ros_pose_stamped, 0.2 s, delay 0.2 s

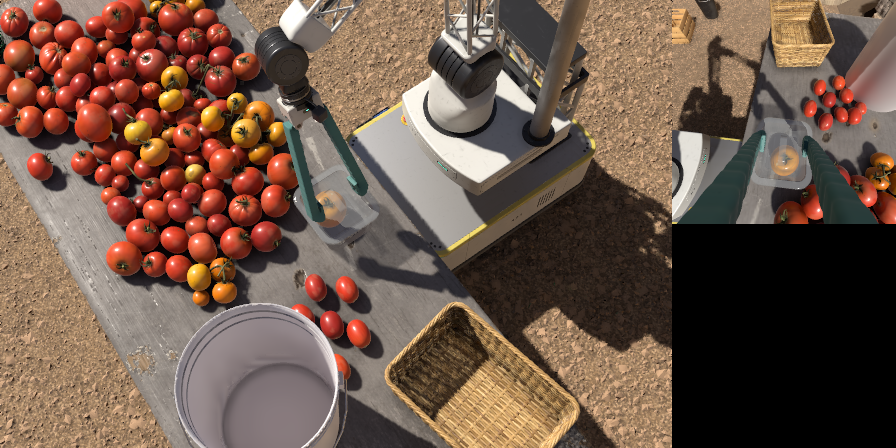R 580 177 144, 0 37 -93, 100 0 0, 90. Camera 974 955 1895, -18 -38 -91, -82 56 -7
pose: {position: {x: 0.5797, y: 0.1774, z: 0.1435}, orientation: {x: -0.695, y: -0.693, z: -0.135, w: 0.133}}
gripper: {position: 0.0905}

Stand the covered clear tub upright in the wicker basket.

pose: {position: {x: 0.5804, y: 0.1777, z: 0.1433}, orientation: {x: -0.696, y: -0.693, z: -0.135, w: 0.135}}
gripper: {position: 0.1440}
